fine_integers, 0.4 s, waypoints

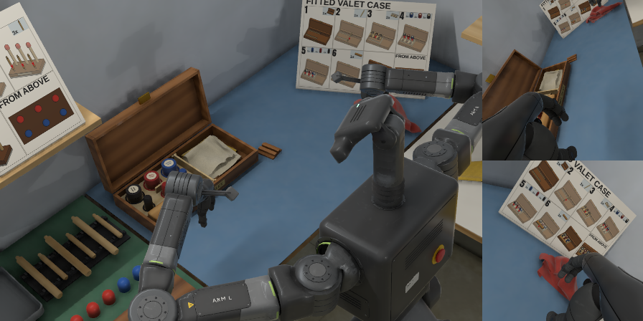R 410 -501 119, 3 -5 -100, 46 -88 6, 55, tips 15 12 124, 24 82 125, 6 82 125, -10 41 66, -21 39 60. L 431 156 182, 0 1 -100, -57 82 1, 40, tips 15 -19 124, 24 -74 125, 6 -74 125, -10 -40 66, -21 -39 60. Base. Camera -484 926 1496, 51 -51 -69, -73 -68 -5
40980,-50075,11900,29974,7365,333,5516,1516,1183,12395,2382,8190,12528,639,8208,12524,-987,4073,6550,-2147,3872,5978,43070,15623,18241,-9389,29954,114,4036,1473,-1883,12445,2373,-7401,12538,607,-7436,12521,-957,-4008,6637,-2143,-3908,5971,0,0,0

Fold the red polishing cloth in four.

31929,-60083,8076,31197,1078,-72,5533,1522,1217,12395,2378,8126,12526,634,8133,12519,-988,4072,6551,-2100,3883,5915,43015,15611,18273,-9392,29955,104,4087,1467,-1894,12445,2430,-7383,12554,609,-7435,12546,-961,-4039,6622,-2129,-3909,5980,-10,0,0
